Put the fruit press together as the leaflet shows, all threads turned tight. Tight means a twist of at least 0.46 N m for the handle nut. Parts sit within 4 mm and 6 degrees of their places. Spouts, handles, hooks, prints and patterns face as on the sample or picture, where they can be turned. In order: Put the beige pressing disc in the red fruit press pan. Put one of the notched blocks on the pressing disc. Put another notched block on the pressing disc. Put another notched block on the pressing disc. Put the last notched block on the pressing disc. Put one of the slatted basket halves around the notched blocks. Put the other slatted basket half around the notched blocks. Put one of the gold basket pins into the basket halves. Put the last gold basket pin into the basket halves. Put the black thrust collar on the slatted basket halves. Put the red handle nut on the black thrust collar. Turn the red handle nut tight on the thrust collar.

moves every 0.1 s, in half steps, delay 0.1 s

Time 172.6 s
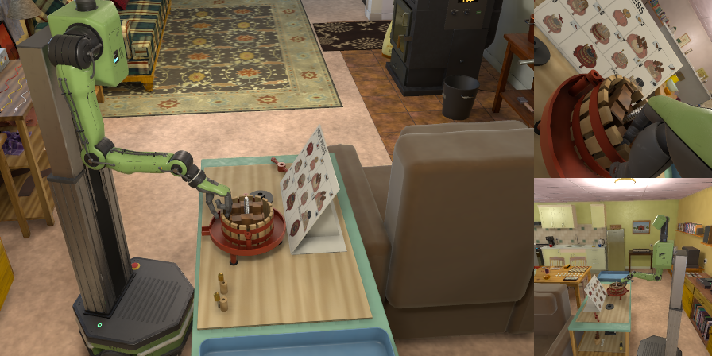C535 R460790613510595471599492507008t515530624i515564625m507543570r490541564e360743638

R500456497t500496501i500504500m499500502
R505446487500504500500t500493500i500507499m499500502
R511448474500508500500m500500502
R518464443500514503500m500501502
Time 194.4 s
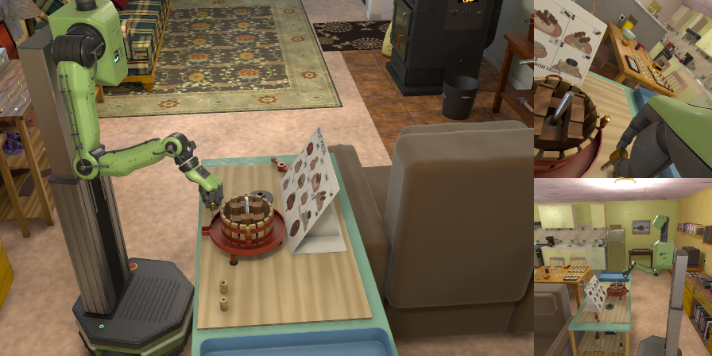C535 R456767598501600491589494455002t511535624i517560626m507545562r490543555e361739615

R502498503t509527489 B500500571
B500500572
R501500502499500498500t509528488i504473487 B500500569
R500500500 B500500561
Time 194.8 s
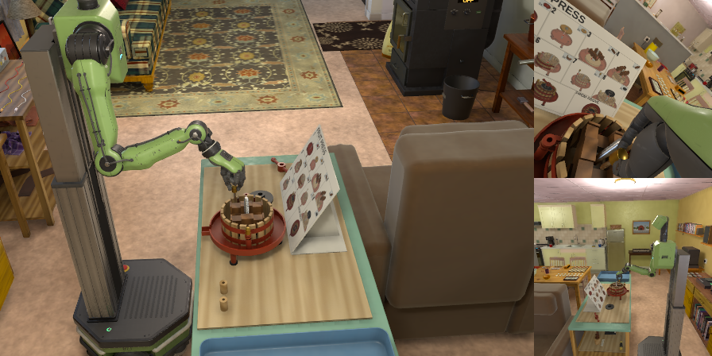C535 R473767622503600491596495474004t513533624i517559625m507545562r490543555e375739620

R498500501500500500500 B500500550
R497500499 B500500535
B500500519
hold
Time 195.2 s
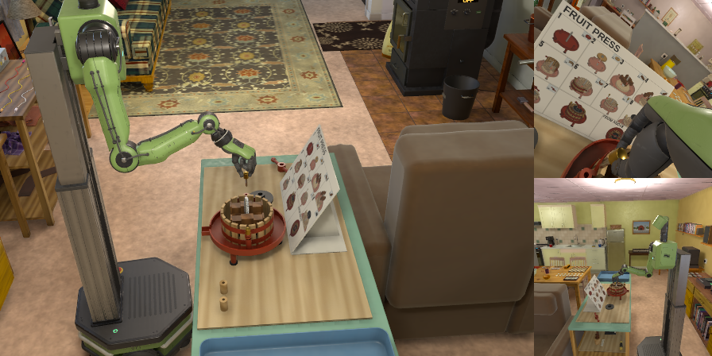C535 R480767640505600491599494488004t514533624i517559625m507545562r490543555e385739624

R497498497
Rt508529488i504473487
R500500500
hold
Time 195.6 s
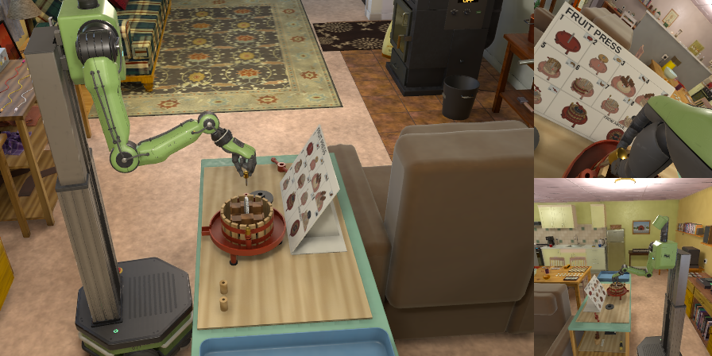C535 R480767639505600491599494488004t517533625i516559625m507545562r490543555e385739624

hold
Rt500529487
Rt497521492i503481492
Rt495513496i502488496
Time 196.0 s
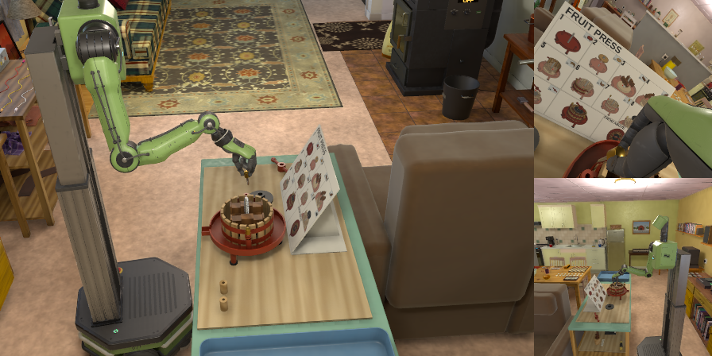C535 R480767639505600491599494488003t521534624i516559625m507545562r490543555e385739625

hold
R500502500
R496508501495494504500t499513496
R494518500492490507500
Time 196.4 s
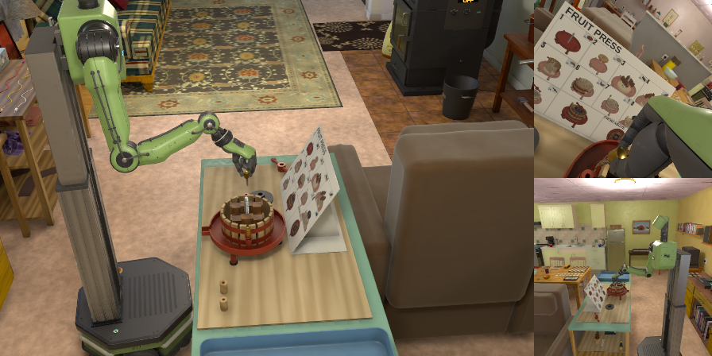C535 R480767639505599491599494488004t517533625i516560625m507545562r490543555e385739625

R496530499494492506500
R498536501497494503500
R498524501
R498508501
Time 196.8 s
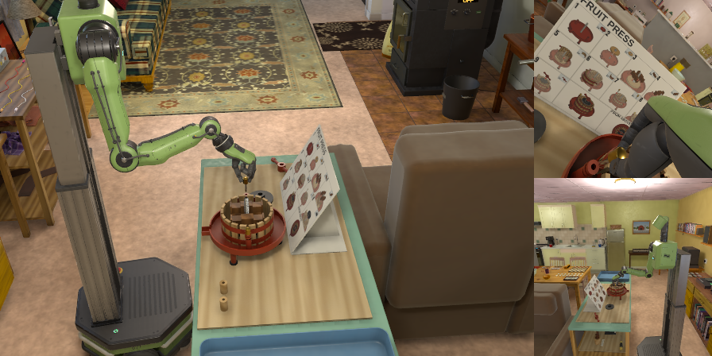C535 R479774639501599487600498494004t517533625i516560625m507545562r490543555e384739626

hold
hold
R501504502500500500500
R501508504500498500500
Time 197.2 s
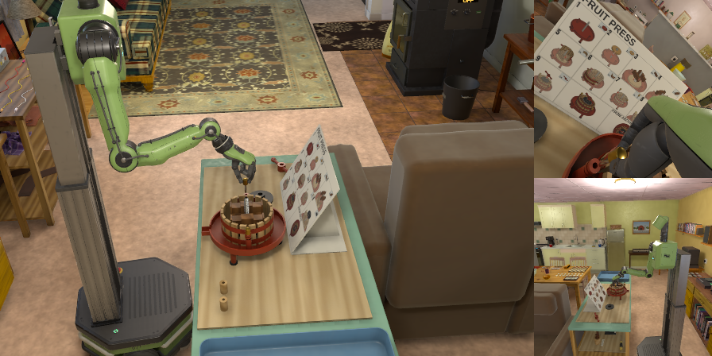C535 R479774639502599488600498494004t517533625i516560625m507545562r490543555e384739626

R501506504
R501502502
hold
hold
R500506500
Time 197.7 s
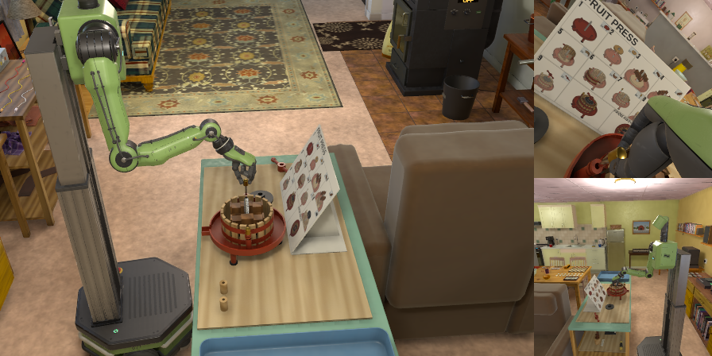C535 R479775640502599488600498495004t517533625i516560625m507545562r490543555e384739626

R500512500
R500516500500498500500
R500516500t499513496
R498516501
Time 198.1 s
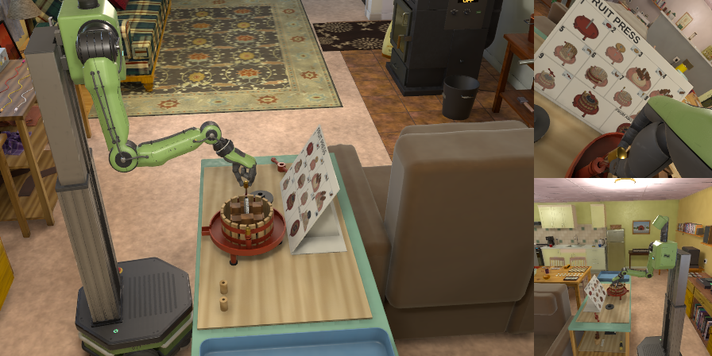C535 R480778640502599488600498496004t517533625i516560625m507545562r490543555e384740627

R498516501500498500500
R498516501
R500516500
R500516500500498500500
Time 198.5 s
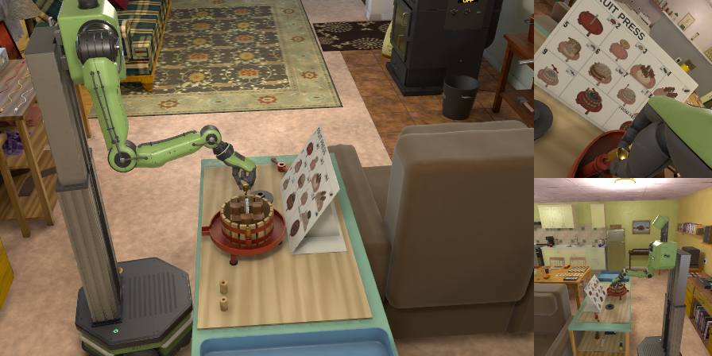C535 R479781640502599488600498497004t516533625i516560625m507545562r490543555e383740627

R498518501
R498518501
R498518501500498500500
hold
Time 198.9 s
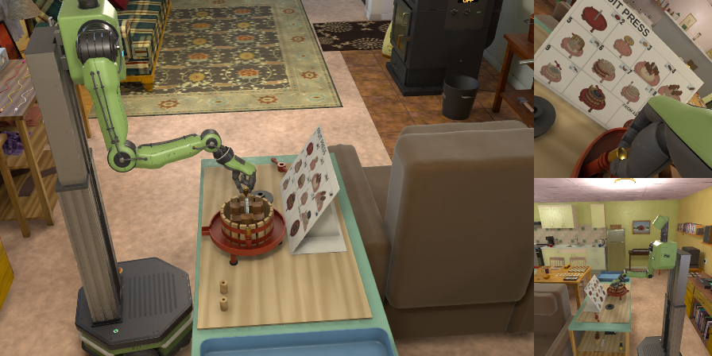C535 R479785640502599488600498498004t516533625i516560625m507545562r490543555e382740628

R500504500
hold
hold
Rt500511497i502488496
Rt500504499i501496499
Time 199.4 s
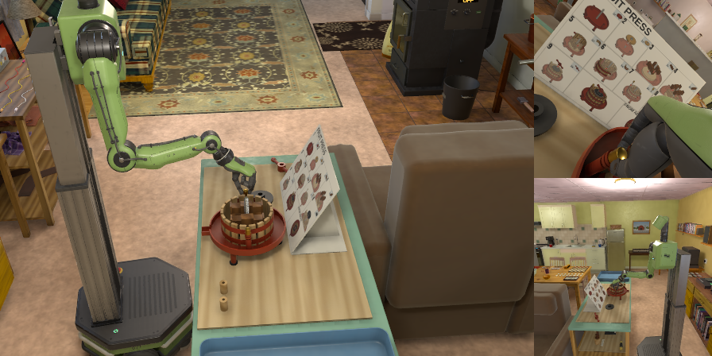C535 R479786640502599488600498499005t516533625i516560625m507545562r490543555e382740628

Rt500499500i500501500
Rt500498500i500502500
Rt500497500i499503500
Rt500496500i499504500
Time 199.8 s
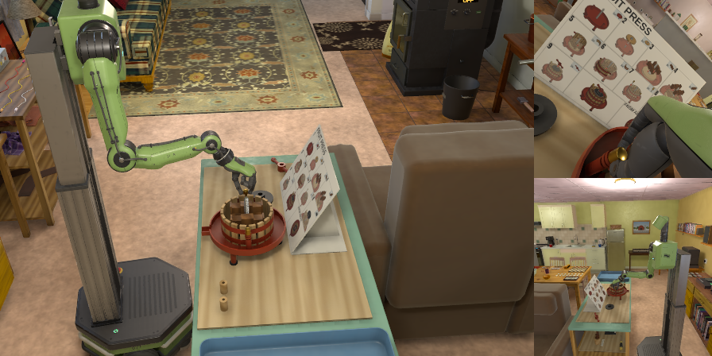C535 R479786640502599488600498499008t515531625i516562625m507545562r490543555e382740628

Rt500495500i500506500m500499505r500498504
Ri500504500m500499504r500497506
Rm500499507r500498508
Rm499500506
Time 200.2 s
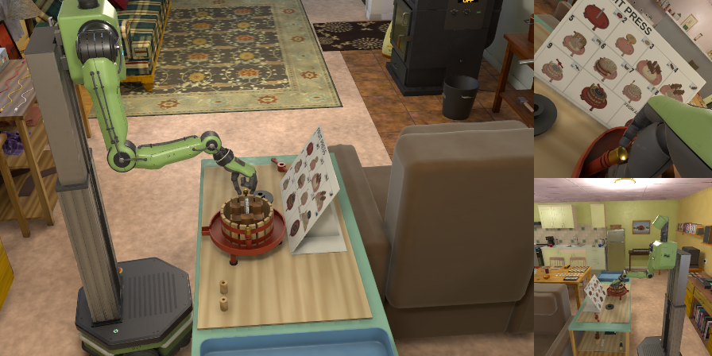C535 R479786639502599488600498499015t515526625i515568625m507544567r490540561e382740628

Rm499501504r500500504
Rm500500502
Rm500500502r500500502
hold
Rm500500502
R500496500t500497500i500503500m500500502
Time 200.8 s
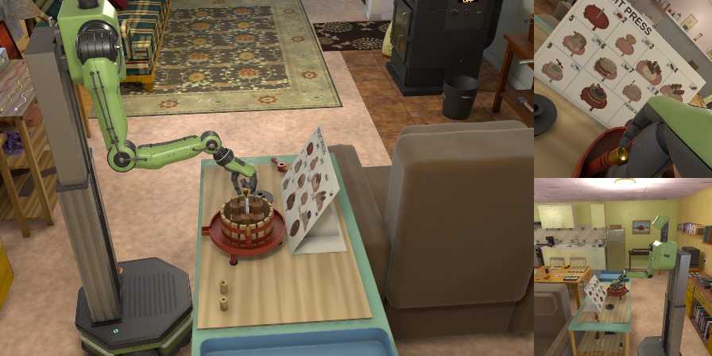C535 R479786639502599488600498499015t515525625i515568626m506544572r490540566e382740628

R501478502t500488500i500512500
R504464507t500487500i500513500
R515484531502494499500i500509500
R524516557504488501500
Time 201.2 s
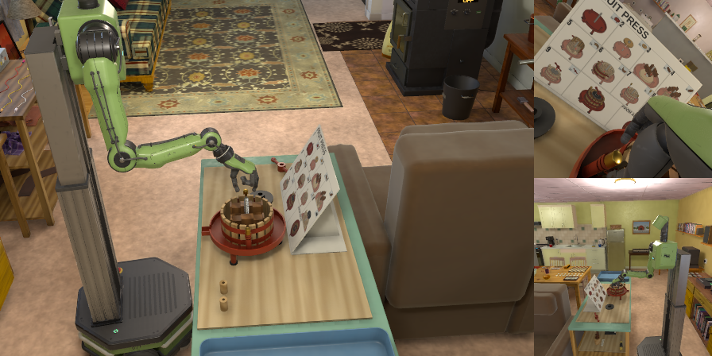C535 R479782640502599487600498499030t515516625i515578626m506544574r490540566e383740628

R530542574506484500500
R532550582508484499500
R530558583508484499500
R529558579508486497500
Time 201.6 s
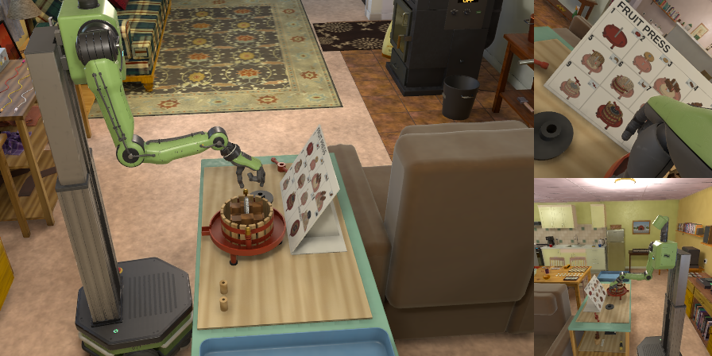C535 R485789654503600492600498508035t515512625i515581626m506544574r490540566e388741639

R523558581509488497500
R519554580509488497500
R511548570508490497500
R505540551506494498500
